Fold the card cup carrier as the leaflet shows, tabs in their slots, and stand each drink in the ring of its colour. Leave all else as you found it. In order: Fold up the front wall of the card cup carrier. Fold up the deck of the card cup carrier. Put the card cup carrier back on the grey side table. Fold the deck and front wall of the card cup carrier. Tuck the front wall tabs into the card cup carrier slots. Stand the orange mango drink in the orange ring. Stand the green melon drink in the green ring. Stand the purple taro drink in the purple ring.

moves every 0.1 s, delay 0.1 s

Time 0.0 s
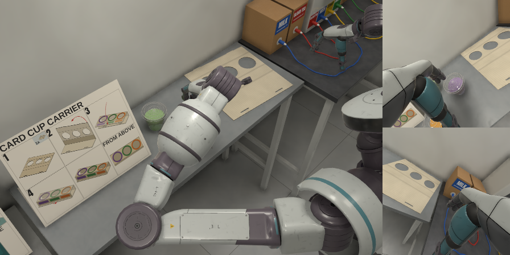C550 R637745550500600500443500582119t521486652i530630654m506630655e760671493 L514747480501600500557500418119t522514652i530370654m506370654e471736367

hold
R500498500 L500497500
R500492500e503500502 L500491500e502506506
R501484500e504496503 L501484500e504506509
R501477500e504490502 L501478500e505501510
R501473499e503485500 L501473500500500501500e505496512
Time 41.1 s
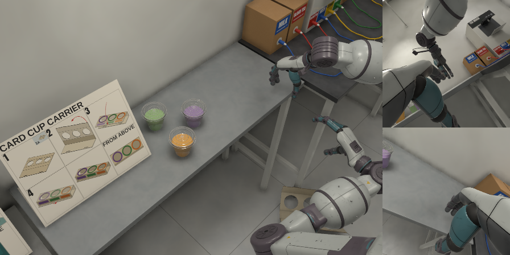C550 R594764526503600496441505580082t522507653i530609655m506609654e721734500 L628784482451557565535582454119t522514652i530370653m506369654e566785373

B498500500
hold
hold
hold
hold
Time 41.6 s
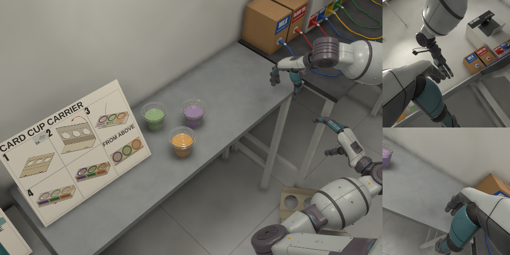C550 R594764526503600496441505580082t522507653i530609655m506609654e722734500 L629784482451557565535582454119t522514652i530370653m506369654e566785373

hold
hold
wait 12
Rt500503500i500498500m500496500 L490500492
R502500499t500507500i500494500m500493500 L479500483e480495480
R510501491499501499500t500510500i500491500m500490500 L466500472e469491468
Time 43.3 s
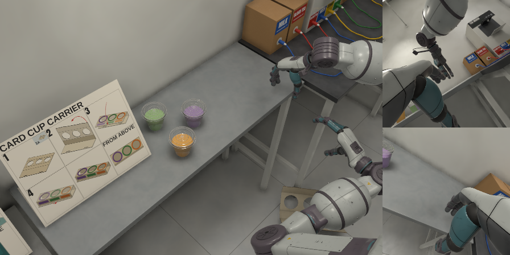C550 R595764526503600496441505580079t522508653i530608655m506607654e722734500 L626784480451557565534582454119t522514652i530370653m506369654e562784369

R520503481498502498500t500510500i500489500m500495500 L458499465e463487458
R533505470497503498500t500504500i500496500m500495500 L453500461e460483450
R542506462496503497500t500503500i500496500m500496500 L452499460e461479446
R548508458495503496500t500499500m500499500 L452500459e463475444
R549510458493504496500t500506499i500494499m500499499 L451500459e466471442
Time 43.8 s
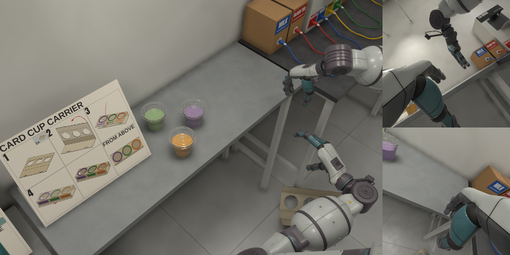C550 R610767512506599491444510582059t522518653i530598655m506597654e737735498 L603784460451557566534582454119t522514652i530370653m506369654e542774342

R550515461492504495500t499500500i500499500m500499500 L451500460e469468441
R550521466491503494500t500502500i500499500 L452500460e473465441
R550530472490503493500t500499500i500502500 L453500462e477463442
R550536479488503493500 L457500464e482463446
R548543486487502493500 L466500472e488470458
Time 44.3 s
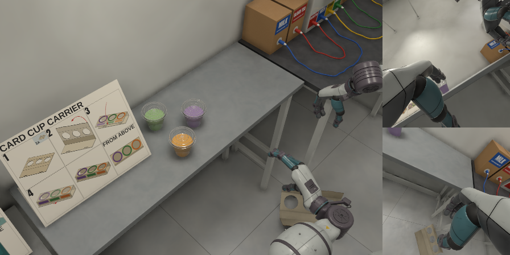C550 R637778493513596477451527583056t521520653i530596655m506596654e759736491 L577784439451557566534582455119t522514652i530370653m506369654e528755311

R545548492487502492500 L476500481e494479472
R543551496486502492500 L488501491
R542552498486502493500
R542552498487501493500
R542552498487501493500e520500488
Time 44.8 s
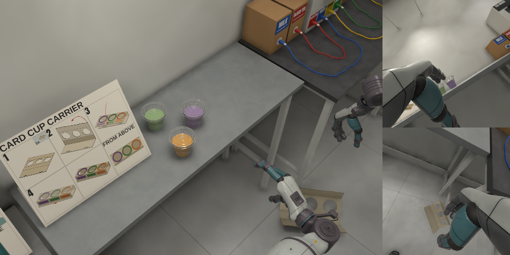C550 R661803488524585454459552575056t521520653i530596654m506596654e776738483 L569784432451557566534582454119t522514652i530370653m506369654e526749303

R542552498487502493500
R542552498488502493500
R542553497488501493500
R541552497488501494500
R540551497488502494500
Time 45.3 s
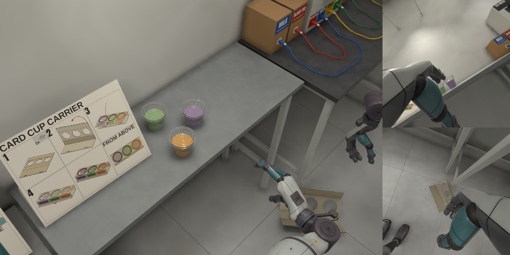C550 R684830486532568434469573561056t521519653i530596654m506596654e782741477 L569784432451557566534582455119t522514652i530370653m506369654e526749303

R538548498489502494500
R530538498491501495500e498509497
R521526499494500497500
R511513500498500498500
hold
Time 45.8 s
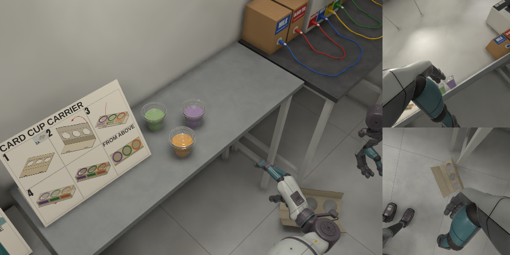C550 R700850484536553423477585547056t521520653i530596654m506596654e782746475 L569784432450557566534582455119t522514652i530370653m506369654e526749303

hold
hold
hold
hold
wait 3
R498509502505503501500t500504500i500497500m500497500
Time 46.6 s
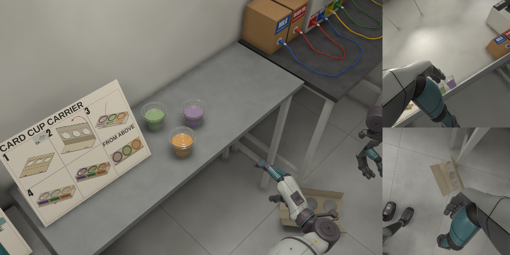C550 R701850484536553423478585548056t521520653i530596654m506596654e782745475 L569784432450557566534582455119t522514652i530370653m506369654e526749303

R497520504510506502500t500505500i500495500m500495500
R497527504512508502500m500495500
R497530505514508502500t500504500i500495500m500495500
R496531505515509502500t500503500i500496500m500495500
R496531505515509503500t500503500i500496500
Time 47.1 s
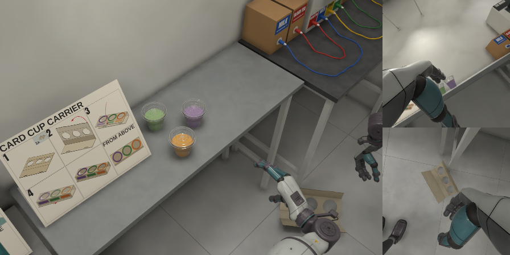C550 R699862487526568431482573566045t522525653i530590654m506590654e783749472 L569784432450557566534582455119t522514652i530370653m506369654e526749303

R496531505515509503500t500503500
R497531504516509502500t500505500i500497500m500499500e501510493
R496531504516509502500t499500500i500499500
R496531505516508503500t500501500
R496532505516508503500i500501500
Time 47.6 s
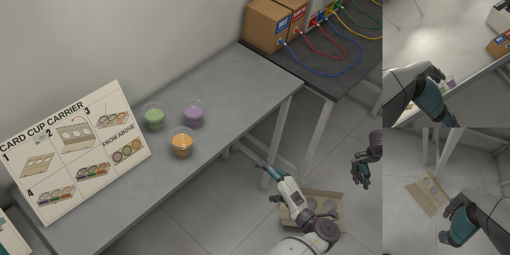C550 R696879491513585449492553585037t521529653i530586654m506587654e783755468 L569784432450557566534582455119t522514652i530370653m506369654e526749303

R496532504515509502500
R496532504515509502500
R496532504516509503500
R497532504516509502500e491527483
R496532503516509502500e488528483
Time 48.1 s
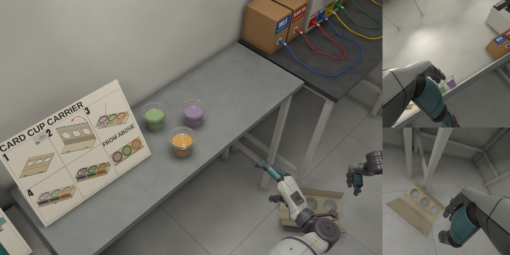C550 R694896494503596472504528596037t522529653i530587654m506587654e780768460 L569784432451557566534582455119t522514652i530370653m506369654e526749303

R495529503514508502500
R497525502512506502500
R498514502508504501500
hold
hold
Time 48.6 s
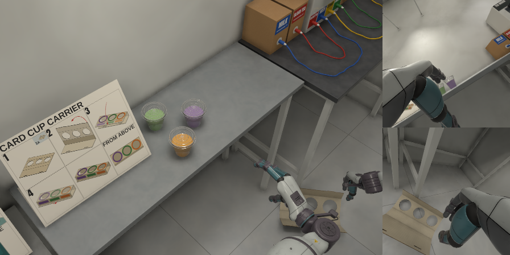C550 R692908496499600490514510598037t522529653i530587654m506587654e775778454 L569784432450557566534582455119t522514652i530370653m506369654e526749303

hold
hold
hold
B504500500
B517500500
R500501501 B532500500
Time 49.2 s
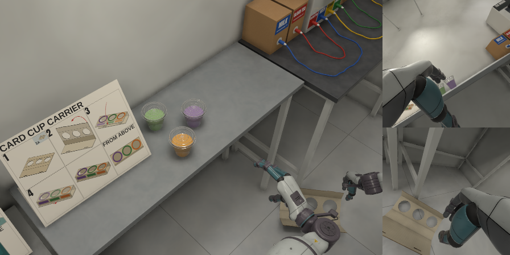C550 R691907498498600491514509599037t522529653i530587654m506587654e774778456 L568783434450556566534583455119t522514652i530370653m506369654e525749305

B544500500
B546500500
B539500500
L501498498500500500500 B524500500
hold
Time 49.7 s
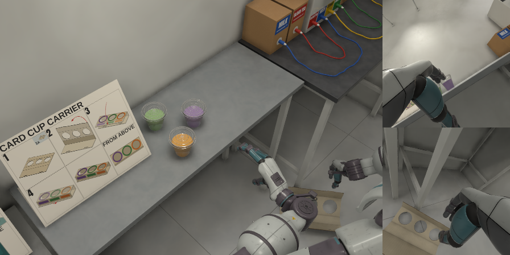C550 R678909516499599490514510598037t522529653i530587654m506587654e762778472 L555785452451557565535582454119t522514652i530370653m506369654e513749322

hold
hold
hold
hold
hold
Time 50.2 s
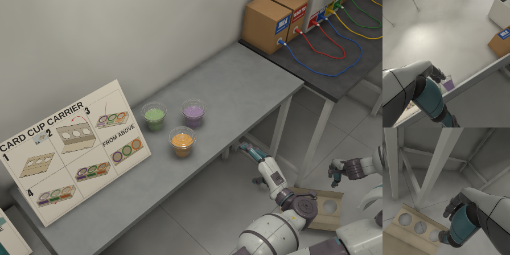C550 R679908515499600491514510598037t522529653i530587654m506587654e762778472 L556784451451557565534582454119t522514652i530370653m506369654e513749321

hold
hold
R500501500e501504496 L500502500e502505497
R501506499e504514486 L500507500e510519487
R502513498e506525477 L501513500e516533479
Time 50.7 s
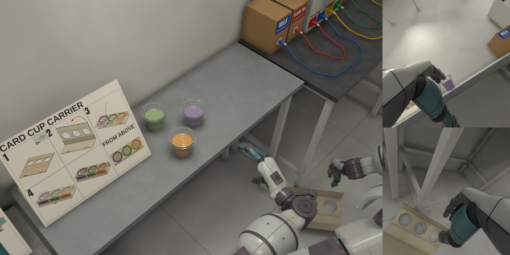C550 R679909515499600490514510598037t522529653i530587654m506587654e763780470 L556785451451557565535582454119t522514652i530370653m506369654e515752319

R502519498500500500500e505533473 L501518499500500500500e519541477
R501524499e503537472 L501523499e520543478
R501525500e501537474 L501525500e519542481
R500524500e500534477 L500524500e517539484
R500522500e499531481 L500522500e515535486
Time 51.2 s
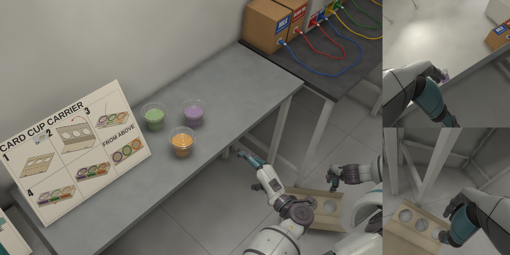C550 R679921514499599489514511598037t522529653i530587654m506587654e764798456 L556797451451558565535582454119t522514652i530370653m506369654e525774309

R500521500e499529483 L500521500e514533488
R500521500e498529483 L500521500e514532489
R500520500e498528485 L500520500e513531490
R500519501e498527485 L501519501e514531490
R500518500e498526486 L501518501e514530491
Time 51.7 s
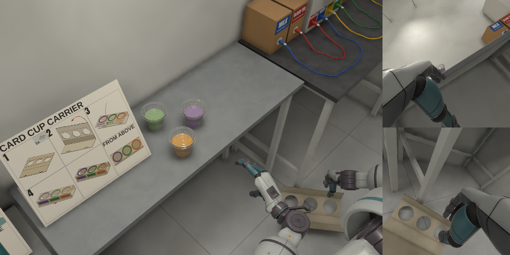C550 R679933514499599490514510598037t522529653i530587654m506587654e763813448 L556809451451558565535582454119t522514652i530370653m506369654e532791303

R501519501e497526485 L500519500500500500500e515530490
R500519501e496527485 L500519500e516531490
R500520500e495528483 L501520500e519533489
R499519500e495529482 L500519500e521533489
R500519501e493531479 L500519501e526537487
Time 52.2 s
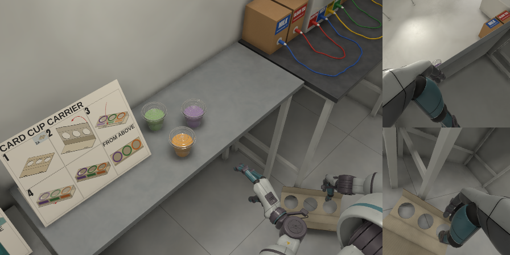C550 R679943514499599490514510598037t522529653i530587654m506587654e761828440 L556819451451558565535581454119t522514652i530370653m506369654e541808298

R500518501e492532476 L501517501e532540486
R500513501e493530476 L501513500e534540487
R499506502e491523476 L500506500501500501500e536532488
Re492512482 L500501500e528518491
R499500501 Le514506495
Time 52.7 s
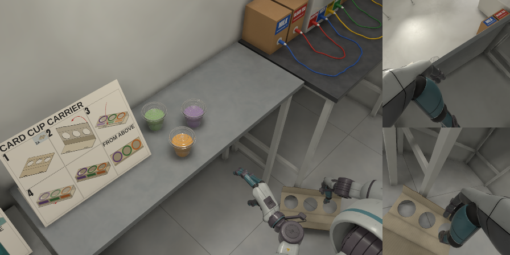C550 R679948515498599490514510598037t522529653i530587654m506587654e758840428 L556824451450557565534582454119t522514652i530370653m506369654e558825292

hold
hold
R500502502
R499507512
R497513524
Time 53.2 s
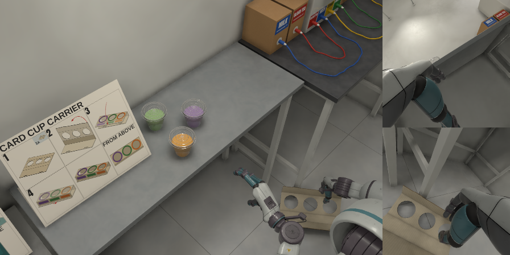C550 R679949517499600490514510599037t522529653i530587654m506587654e756841429 L556824451450557565534582454119t522514652i530370653m506369654e559825292

R496518535
R496522540
R496523537501500500500e473505527
R497523529
R498524517
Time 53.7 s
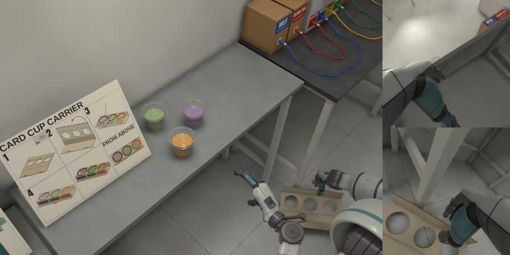C550 R677960536499600490514510599037t522529653i530587654m506587654e742844442 L556824451450557565534582454119t522514652i530370653m506369654e559825292

R499524505
R500523498
R500520498
R499513498
R500505499
